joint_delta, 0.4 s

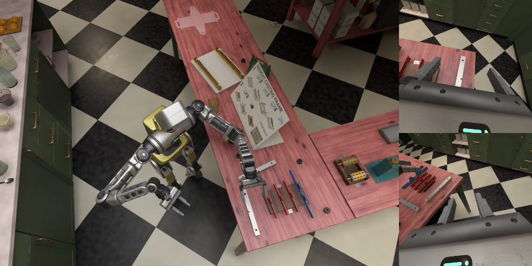R joints 65 83 -37 138 -111 67 45, 434 -267 1216, 83 18 -53, 21 -98 0, 46. L joints 71 13 -40 76 -133 74 8, 659 38 1175, 66 -43 -61, -55 -84 -1, 110. Torso joints 472. Base. Camera 734 -399 2547, -36 33 -87, 72 69 -3

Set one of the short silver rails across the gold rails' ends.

L478503493505492481500478 B500500500
